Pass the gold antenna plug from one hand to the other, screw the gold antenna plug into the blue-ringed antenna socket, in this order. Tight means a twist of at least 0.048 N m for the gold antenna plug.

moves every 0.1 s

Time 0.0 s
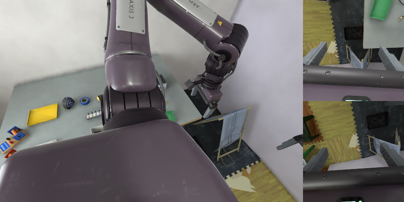C553 R604612275500600501476499597110e568510204 L548621338500600500477500597110e486514346

R498500497500500500460 L500501497500500500460
R496504502501504504460 L494503497501505502460
R486510512504510510460 L484509499503514505460
R477516521507515515500 L475514500505521507460
R472518527509519518460 L469517500506526508468
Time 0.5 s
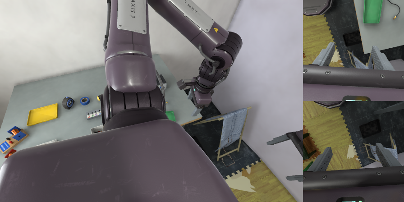C553 R597617282483598510494489599085e573516204 L540625339493600507501493600071e487513346

R470519529509520520460 L467519501506528509500e502497498
R469518530509520521460 L467520501506528509500e505497499
R469518530510521521461 L467521501506529509500e507501500
R470518531510521521500 L469522501506529509500
R471518531510521521500 L471524502507528510500
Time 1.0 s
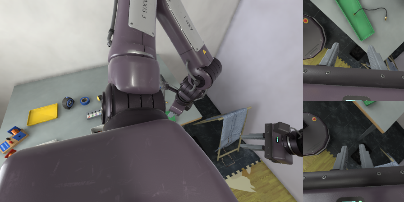C553 R581626301456581538539479590024e584539199 L521637342485596525555488582060e493512345

R472517531510521521500 L473525502506528510500
R472517532510520521500 L474527502506528509500e514518509
R472516532510520521500 L476529503506528509500e515523510
R472516532510521521500 L479532504506528509500e514530511
R474516532510521520500 L484534504506528509500
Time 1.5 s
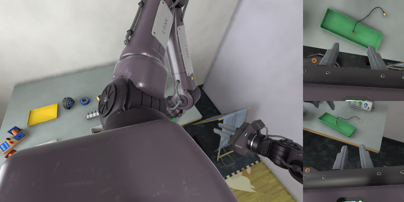C553 R567635320450552569577489563024e586568195 L508653346488589543592494539060e506524349

R477514528509519518500 L489531503506525508500
R480511522507515515500 L494527502505521507500e488531512
R487507513505510510500 L498519498503513504500e479520510
R494503504 L499509494
hold
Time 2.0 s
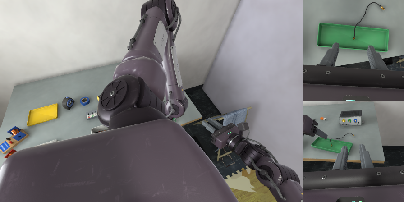C553 R560639329457536583589500547024e580586195 L505662349494586551599499513060e504540354

L503502491500500501500
R500501497
hold
hold
L500502492
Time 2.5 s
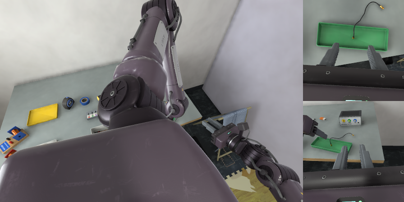C553 R560639329457536583589500547024e579586195 L505662349494586551599500513060e504540354

R496500496 L500502491
hold
L501503491
hold
R499501498
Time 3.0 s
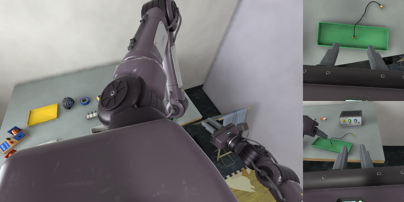C553 R560639329457536583588500547024e579586195 L505662349494586551599500513060e504541354

L501503492500499500462
L501507495e490498501
L501511499501499501500e479504504
L501516502e472509505
L501519504e471511504
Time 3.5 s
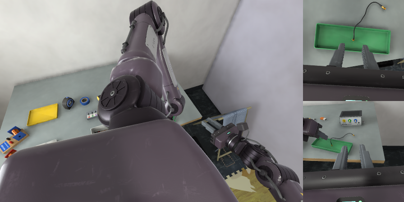C553 R560639329457536583588500547024e579586195 L505667352493585552599500513029e495545356

L501520505500498500500e471511502
R499501497 L502520505501498500500e470515500
L501520506e470516497
L499520507501498501500
L500518508
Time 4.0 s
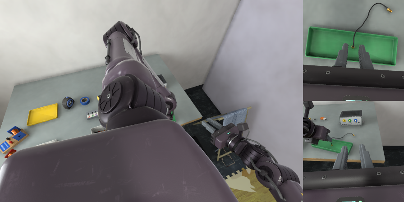C553 R560639329457536583588500547024e580586195 L505676359491585553599500516022e473558355

L499517509501499501500
L499516508
L498513505500499500500
L498507502500499500500
L499503499
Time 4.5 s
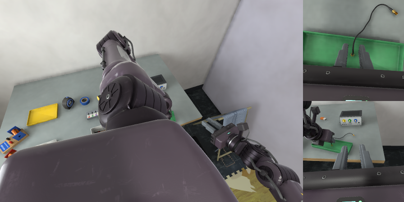C553 R560639329457536583588500547024e580586195 L504683363491584553599500517022e466564352

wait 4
L500500496
hold
hold
hold
L500500497500499500496
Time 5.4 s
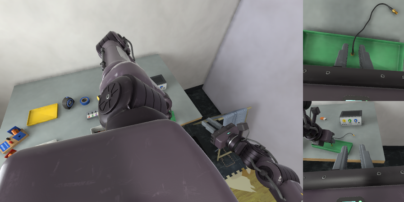C553 R560639329457536583588500547024e580586195 L504683363491584553599500517022e465565352

hold
hold
hold
hold
L499500497500500501496
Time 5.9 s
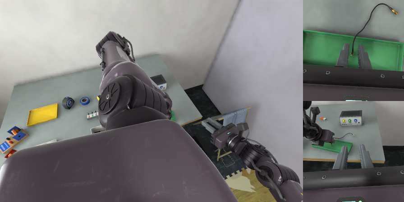C553 R560639329457536583588500547024e579586195 L504683363491584553598500518018e465565352

hold
L499500498500500500496
hold
L500501497500499500497
hold
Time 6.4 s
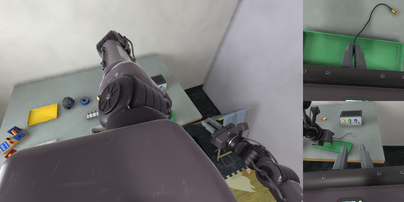C553 R560639329457536583588500547024e579586195 L504683363491584553598500517004e466565352

L499501497500500501497
hold
hold
hold
hold
L500491495500498500505e519483508
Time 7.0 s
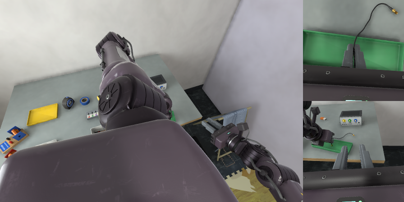C553 R560639329457536583588500547024e579586195 L504683363490584553599500517003e465565352

L501481492500497500500e528474511
L505476486500496500500
L506478478500495501500
L508487472500494501500
L509499468500494501500
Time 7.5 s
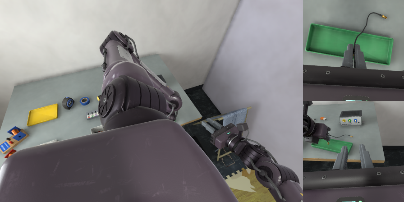C553 R560639329456536583588500547024e579586195 L507673356488585552597499523003e466568352

L508512470500495501500
L508521476501495501500
L506521483501496501500e498516491
L502516489501497501500e499498501
L500508492500498501500
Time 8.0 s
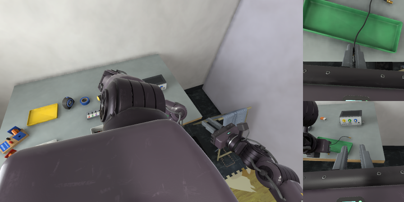C553 R560639329457536583588500547024e579586195 L510682347484584552595500530003e461593339

L500503494
hold
hold
hold
hold
